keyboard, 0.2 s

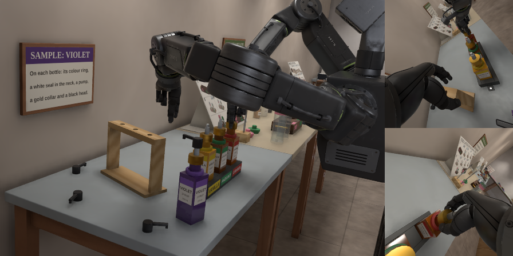R 151 278 1233, 0 100 0, 10 0 99, 30, tips 12 18 104, 20 60 105, 5 62 105, -8 34 49, -18 33 44. L -33 217 992, 0 100 0, -2 0 -100, 46, tips 13 -10 105, 20 -69 106, 5 -69 106, -8 -34 56, -18 -33 50. Base. Camera 1249, 2 24 97, 100 -9 0

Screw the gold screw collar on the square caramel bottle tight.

R> q10 thumb -1 -6 1 index 1 2 0 middle 1 3 1 ring 0 0 1 little 0 0 1
